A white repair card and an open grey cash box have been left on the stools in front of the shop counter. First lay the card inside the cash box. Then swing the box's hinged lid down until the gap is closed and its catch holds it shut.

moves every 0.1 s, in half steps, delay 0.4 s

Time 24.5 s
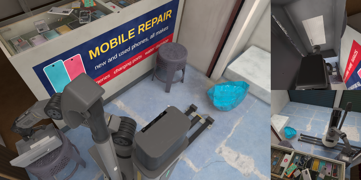C551 R333776373500600501441500581040e405675369

R529412463514500509500
R530410461514500509500
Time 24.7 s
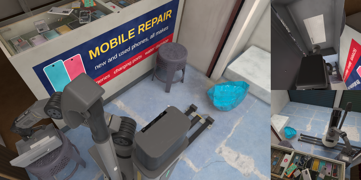C551 R335770371497600504441495581040e408668366

R531414458515500511500
R537422451518500512500
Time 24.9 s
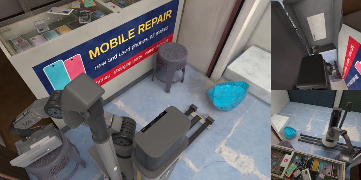C551 R337761367493599509441489580040e414660361

R544434442523500515500
R551460431525500516500
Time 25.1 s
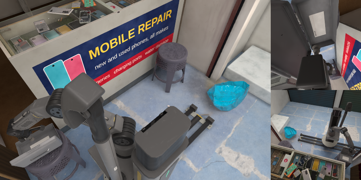C551 R341751362489598514442482580040e421652357

R555488425527500520500
R552520430528500521500
